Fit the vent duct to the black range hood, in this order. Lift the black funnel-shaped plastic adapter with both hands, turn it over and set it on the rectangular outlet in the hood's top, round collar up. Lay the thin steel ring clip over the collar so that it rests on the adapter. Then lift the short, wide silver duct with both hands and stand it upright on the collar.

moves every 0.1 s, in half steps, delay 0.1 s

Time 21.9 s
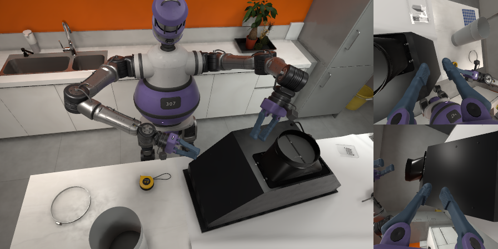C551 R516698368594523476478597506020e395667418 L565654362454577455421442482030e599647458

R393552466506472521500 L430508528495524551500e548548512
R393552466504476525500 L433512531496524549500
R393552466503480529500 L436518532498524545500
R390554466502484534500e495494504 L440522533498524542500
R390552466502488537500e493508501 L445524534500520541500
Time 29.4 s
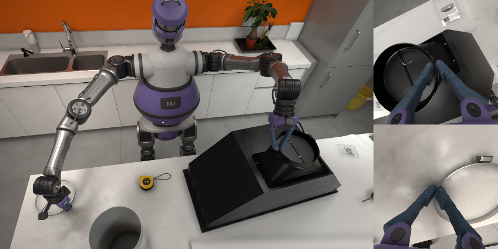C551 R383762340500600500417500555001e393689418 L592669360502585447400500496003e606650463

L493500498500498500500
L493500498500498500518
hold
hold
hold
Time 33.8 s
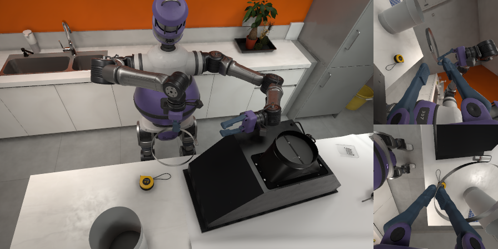C551 R503675389503600499497499400001e432638426 L543669382405506470493400501030e623686472

R533480522499482498500 L498498504502502506500
R517490512500492500500
R505496503500498500500
hold
hold
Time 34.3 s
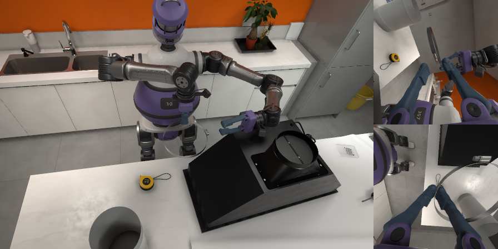C551 R508672392503600499506498400001e436637427 L543669383405504471496400500030e623687472

hold
hold
L483500495501500502500
L466502489
L460506486
L463506486501500502500
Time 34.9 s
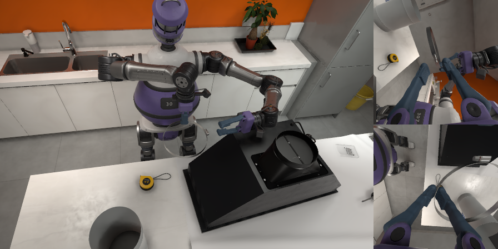C551 R508672392503600498505498400001e436637427 L538669381404503471496400500030e621687469

L464504488501502502500
L464504488501502502500
L470504488
L478502492
L489500496
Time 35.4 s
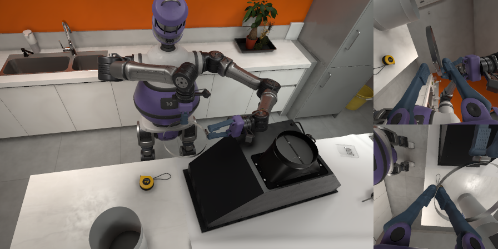C551 R507672392503600498505498400001e436637427 L529671378404503472498400499030e616688463

hold
hold
L500500500501500502470
hold
hold
hold
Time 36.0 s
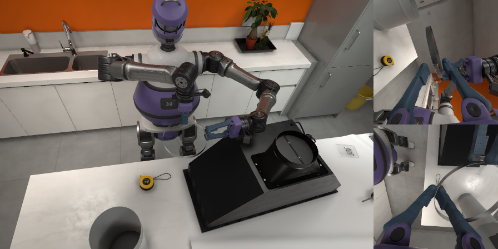C551 R508672392503600498505498400001e436637427 L528671378404502472498400498018e616689463

hold
hold
hold
hold
R500500500500500500520
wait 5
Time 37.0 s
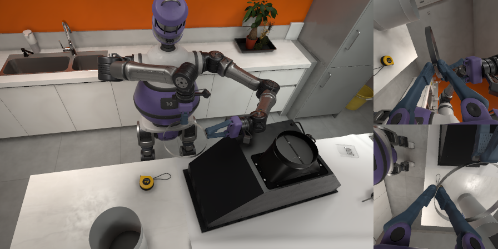C551 R508672392503600498505498400016e436637427 L528671378404502472498400498008e616689463

hold
hold
R498484501
R498458501
R489452486501504494500 L517498502500494497500
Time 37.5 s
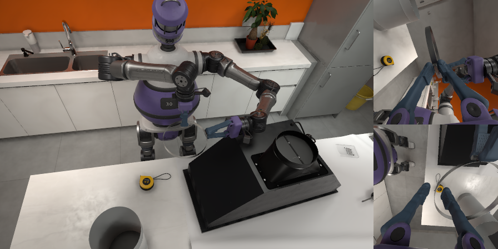C551 R507667392503600499505498400026e437636428 L528671377404502472498400498008e616689463

R473470460503512485500 L550496501498484491500
R457496431505522478519 L576488498497474484500e540464553
R446516410503528472500 L593474494497466484500e542452564
R440526400499534467500 L603458494497460487500
R438530398494536467500 L603450497498458491500
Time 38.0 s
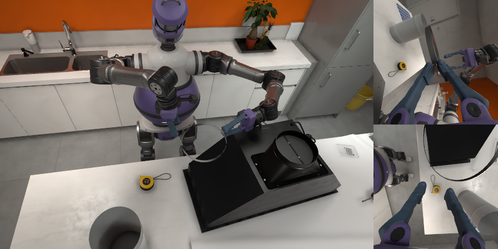C551 R495667373525597498483502401045e425641423 L549665377416512447487401498008e626679477

R438530398489534468500 L603446497498456494500
R438530398488534469500 L604450498499454496500
R440530397485534469500 L607456501500454500500
R440532397482532468500 L609464504500454503500e514470566
R438532398479530468500 L612474508503452503500
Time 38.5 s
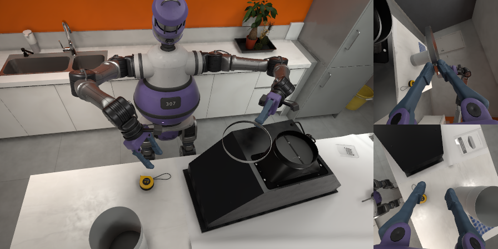C551 R478676344549583475453501412045e406653420 L579652377447513417487401493008e632670496

R438532398476530468500 L614482508504452505500
R443530404476526470500e456544502 L610492509504456505500
R452524418479520474500 L597500509504462505500
R460518435482516478500 L582504509504468505500
R470516450486512483500 L560506508504476505500
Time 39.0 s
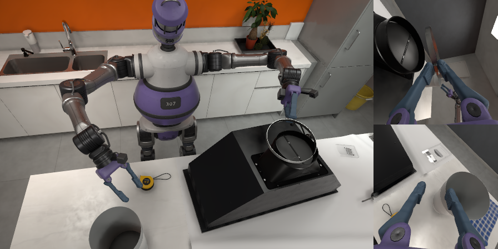C551 R464683320560561448435500424045e396665419 L607650380481515403495401486008e633670507

R482510468490508490500 L538506505503484503500
R493504488 L517502502
hold
hold
R500500500
